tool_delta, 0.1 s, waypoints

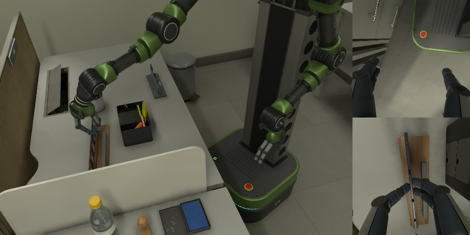R -381 826 899, 6 100 1, 99 -6 16, 0, tips 0 -9 145, 12 9 146, -12 9 146. L 368 1044 940, -14 98 -10, 78 17 60, 126, tips 0 75 145, 12 -74 147, -12 -74 147. Base. Camera 1649, -3 65 76, 100 5 0

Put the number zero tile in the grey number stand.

R500503465500500500499t500510496i500492497m500491496 L500500500499500500500 B500500500
